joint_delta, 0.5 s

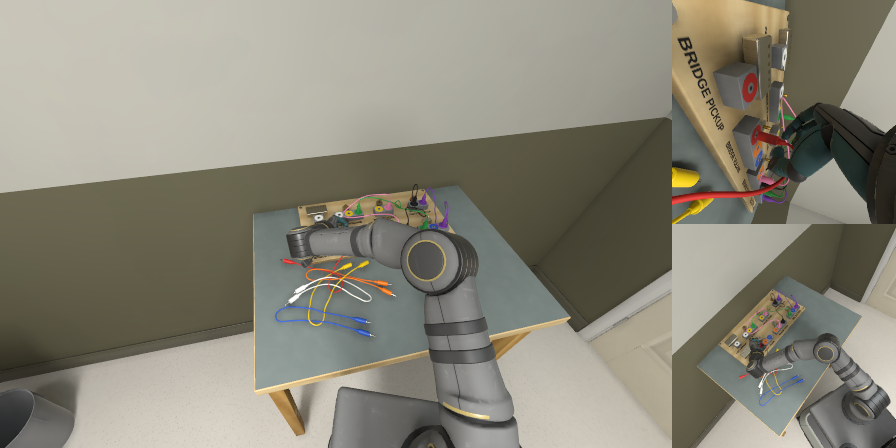R joints -8 55 47 87 69 -80 -120, 561 207 67, 29 -73 -62, 95 30 8, 6, tips 15 26 91, 15 53 92, 5 36 60. Torso joints 539. Base. Camera 20 172 653, 69 10 -71, 15 -99 0

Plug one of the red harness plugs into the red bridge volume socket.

R500496501500502499497503t500497500i499502500m500500502 B500500500
